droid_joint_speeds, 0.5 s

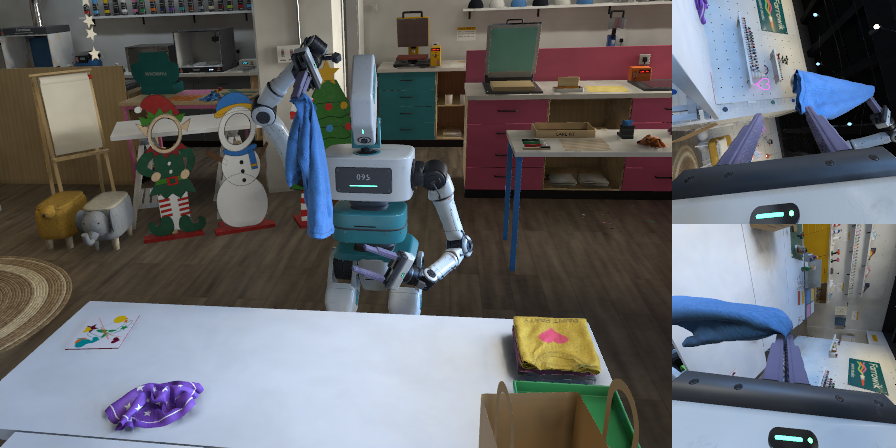R joints 151 21 -77 71 84 -102 -29, 469 -130 1429, 88 -2 -47, 46 -21 87, 4. L joints -12 19 -15 109 141 -45 -17, 406 38 895, 45 -77 45, -9 47 88, 74. Torso joints 255. Base. Camera 2229 408 1725, -91 -22 -35, -22 97 -4

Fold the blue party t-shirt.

[0.02, -0.11, -0.08, -0.08, -0.08, -0.06, 0.11, 1.00, -0.02, -0.05, 0.00, 0.03, 0.04, 0.07, 0.59, 0.45, 0.001, 0.000, 0.000, 0.000]
